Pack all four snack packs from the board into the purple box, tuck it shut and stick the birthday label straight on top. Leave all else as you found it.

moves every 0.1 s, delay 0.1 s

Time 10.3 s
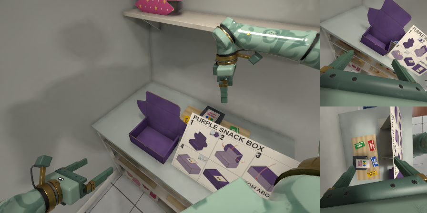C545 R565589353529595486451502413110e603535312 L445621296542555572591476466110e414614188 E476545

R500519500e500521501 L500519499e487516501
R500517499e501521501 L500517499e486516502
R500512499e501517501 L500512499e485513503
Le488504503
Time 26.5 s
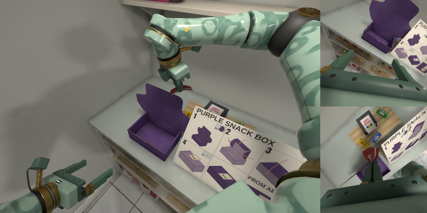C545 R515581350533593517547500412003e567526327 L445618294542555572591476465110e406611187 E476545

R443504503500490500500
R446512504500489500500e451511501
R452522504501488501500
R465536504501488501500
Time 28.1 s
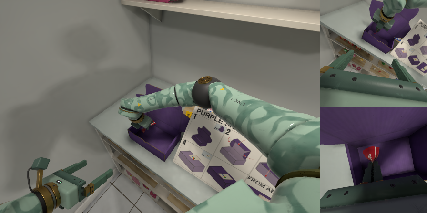C545 R482649357523592530581499441003e532567324 L445619294542555572591476465110e406611187 E476545

R502531500500500501540
R501517499500500501540
R501506499500500501540
R501501500501500500517
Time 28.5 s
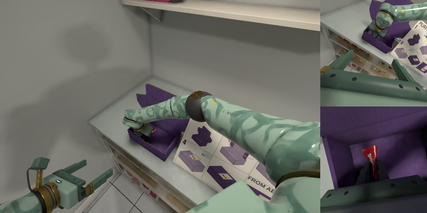C545 R482662357523593530581499441039e528575320 L445619294542555572591476465110e406611187 E476545

hold
R500500500500500500500
hold
hold
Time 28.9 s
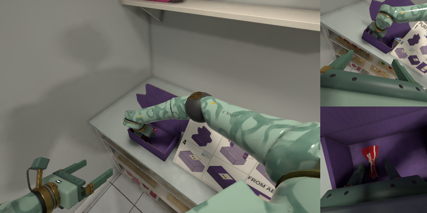C545 R482663357522592531581500441056e529575320 L445619294542555572591476465110e406611187 E476545

hold
R499477499
R498455498
R499445497
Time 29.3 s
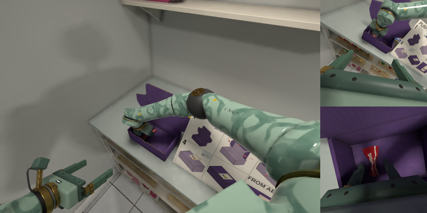C545 R482657357522592531581500442056e530573321 L445619294542555572591476465110e406611187 E476545

R499444497
R498444497
R498445496499500500504
R498445497
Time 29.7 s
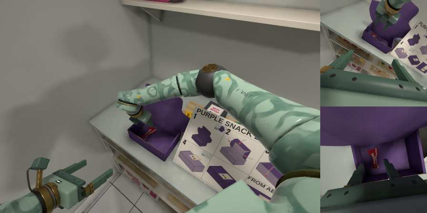C545 R481634356522593531581500442058e535557327 L445619294542555572591476465110e406611187 E476545

R497444496499499500504e507467504
R498446496500498499500
R499446497500498499506
R504445498499498499500
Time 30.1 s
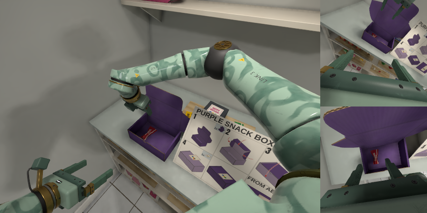C545 R480611355521593531582501443070e538543329 L445619294542555572591476465110e406611187 E476545

R512448498499498500500
R527458500500498500500
R541469502500498500500
R550482504499498500500
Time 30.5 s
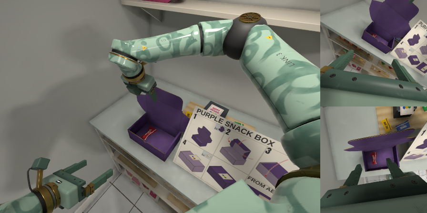C545 R488592354520593532584501446070e545529329 L445619294542555572591476465110e407611187 E476545

R553492505499498499500e553497496
R554498506499498499500
R555500506
R555499506500499500500
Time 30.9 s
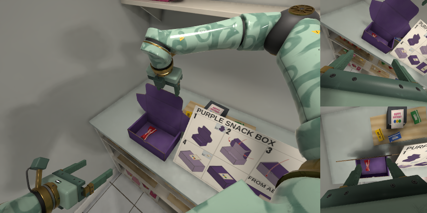C545 R510588356518593532586500449070e567526327 L445618294542555572591476465110e406611187 E476545

R556499505500498499500
R556499506500498499500
R554500506
R555503505499498500500
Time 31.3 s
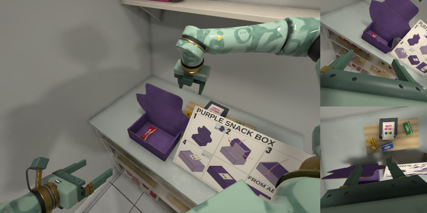C545 R533588358518593532587500451070e588527320 L445618294542555572591476465110e406611187 E476545

R554504505
R553508505500498499500
R553512505500498499500
R552516505500498499500
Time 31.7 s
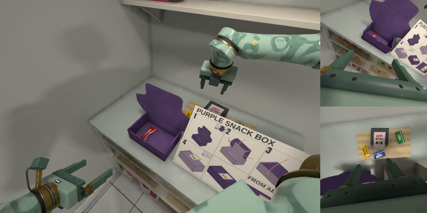C545 R555591360516593532589500454070e606533308 L445618294542555572591476465110e406611187 E476545

R550520504500498500500
R547525504500498500500
R545529503
R543532503500498499500
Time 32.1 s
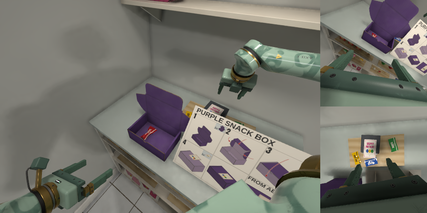C545 R576600362515594532590500457070e617541295 L445618294542555572591476465110e406611187 E476545

R540534502
R537537502500498500500
R537540502500498500500
R536540502500497500500
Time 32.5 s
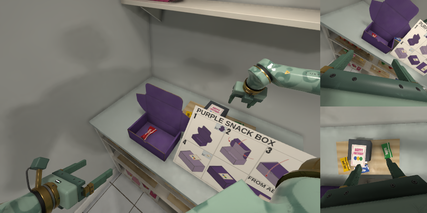C545 R593616363514594532592500460070e622545287 L445618294542555572591476465110e406611187 E476545

R535539502
R535539502501498500500
R533537502501498500500
R521523501
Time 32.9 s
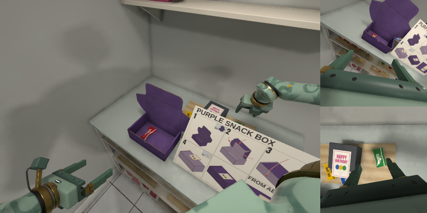C545 R608633364513594532593500463070e622546286 L445618294542555572591476465110e406611187 E476545

hold
hold
R499499500500500500500
hold
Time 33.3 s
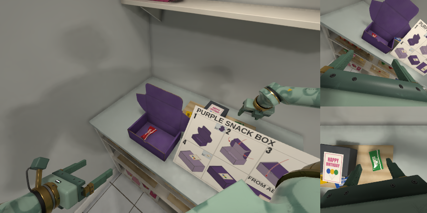C545 R612636364513594532593500464070e622547287 L445618294542555572591476465110e406611187 E476545

hold
R500519499
R500539498
R501548498e483510525
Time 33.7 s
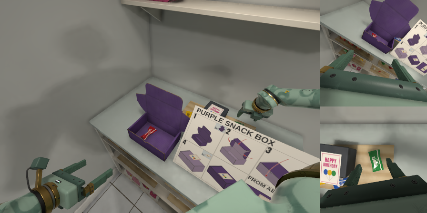C545 R612642364513594532593500464070e621547289 L445618294542555572591476465110e406611188 E476545

R501547498499500501500e483516522
R501539497
R500528498
R500519499
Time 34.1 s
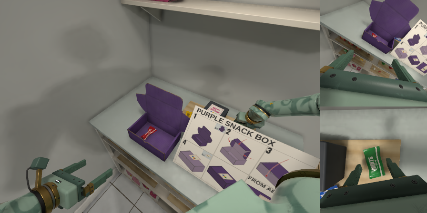C545 R612660363512594531593500464070e614552299 L445618294542555572591476465110e406611187 E476545

R500512499
R500506500
hold
hold
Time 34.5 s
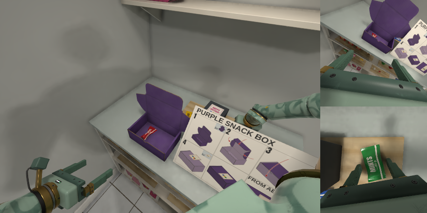C545 R612664363512594531593500463070e611555302 L445618294542555572591476465110e406611187 E476545

R500501500500500500460
R500501500500500500460
R499501500500500500460
R499501500500500500490
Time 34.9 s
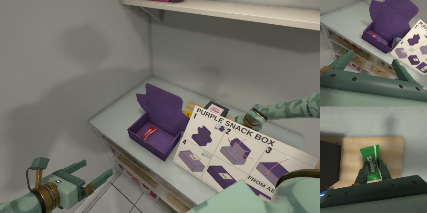C545 R612664363512594531593500463030e611555302 L445618294542555572591476465110e406611187 E476545

R499501500500500500490
R499501500500500500490
hold
R500501500500500500490
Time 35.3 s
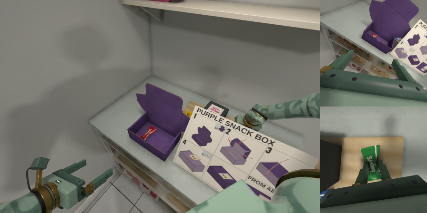C545 R612664363513594531593500463020e611555302 L445618294542555572591476465110e406611187 E476545

R501501500500500500490
R500501500500500500491
R500501500500500500495
R500501500500500500495
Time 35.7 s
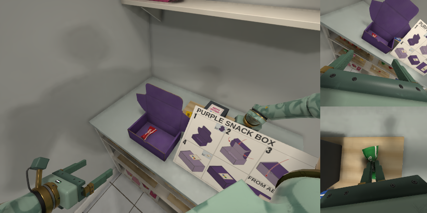C545 R612664363513594531593500463003e611555302 L445618294542555572591476465110e406611187 E476545

hold
hold
hold
hold
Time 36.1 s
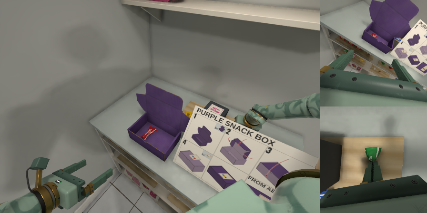C545 R612664363513594532593500464003e611555302 L445618294542555572591476465110e406611187 E476545

hold
hold
hold
hold
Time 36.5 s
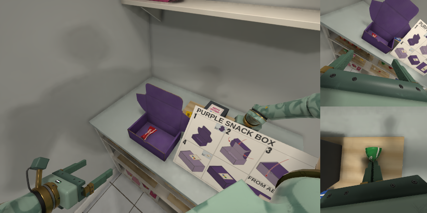C545 R612664363513594532593500464003e611555302 L445618294542555572591476465110e406611187 E476545

hold
hold
hold
hold
hold
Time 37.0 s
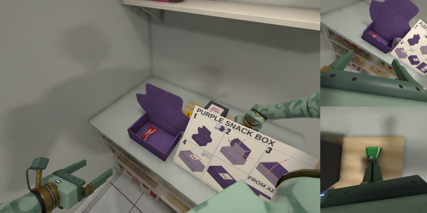C545 R612664363513594532593500464003e611555302 L445618294542555572591476465110e406611187 E476545

hold
hold
hold
hold
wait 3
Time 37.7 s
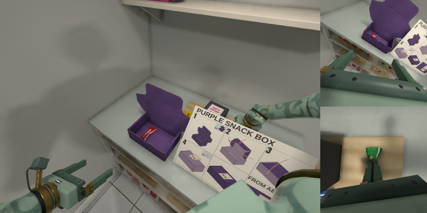C545 R612664363513594532593500464003e611555302 L445618294542555572591476465110e406611187 E476545

hold
hold
hold
hold
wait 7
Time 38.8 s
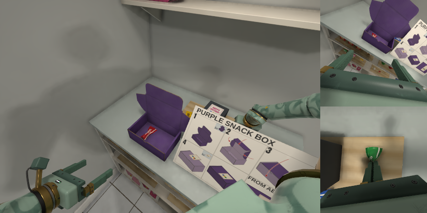C545 R612664363513594532593500464003e611555302 L445618294542555572591476465110e406611187 E476545

hold
hold
hold
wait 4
R501500500
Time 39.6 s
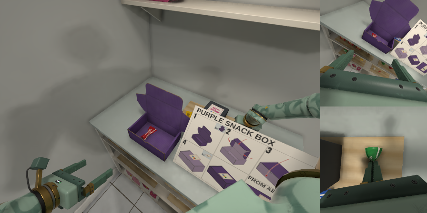C545 R612664363513594532593500464003e611555302 L445618294542555572591476465110e406611187 E476545

R501492500
R501480501
R500465501
R500455499
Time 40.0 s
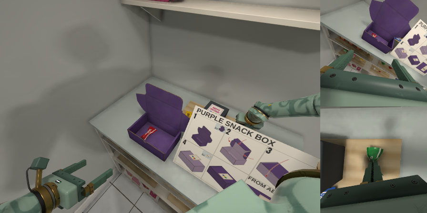C545 R612658363513594531593500463003e613553300 L445618294542555572591476465110e406611187 E476545

R500450500
R500453500
R500470500
R500489500
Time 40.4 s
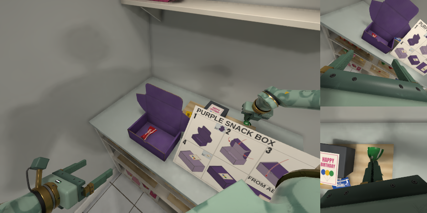C545 R612639363512594532593500463003e621547289 L445618294542555572591476465110e406611187 E476545

hold
hold
hold
R487481498
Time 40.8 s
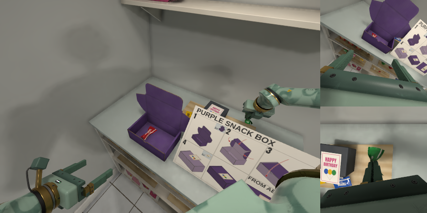C545 R612638363513594531593500463003e621546288 L445618294542555572591476465110e406611187 E476545

R475463496500501500500
R469455496501502500500
R468455496501503500500
R469457496500503500500
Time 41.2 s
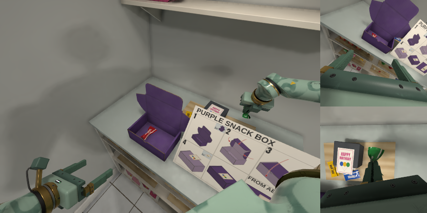C545 R602624362513594532592500462003e623545284 L445618294542555572591476465110e406611187 E476545

R469456496
R468456496500502500500
R466457496500502500500
R464460495500502500500
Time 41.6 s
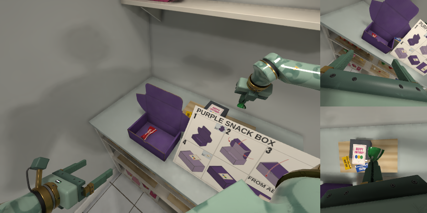C545 R589605360514594532591500459003e623543284 L445618294542555572591476465110e406611187 E476545

R461462494500503500500
R458466494
R455470493500502499500
R452475492500502499500
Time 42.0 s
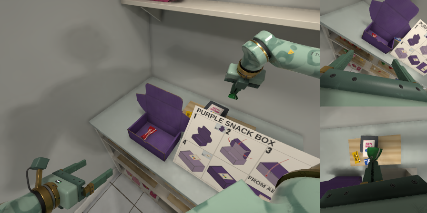C545 R573590358515593532590500456003e620542292 L445618294542555572591476465110e406611187 E476545

R449480492500503500500e474490534 Le500500501
R449486492
R448489491500502500500
R447494490499502500500
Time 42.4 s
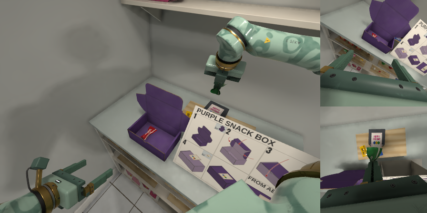C545 R552582355517593532588500453003e609539305 L445618294542555572591476465110e406611187 E476545

R447497490500502500500
R446499490500502500500
R446500490500502500500
R447500490500502501500e453492522
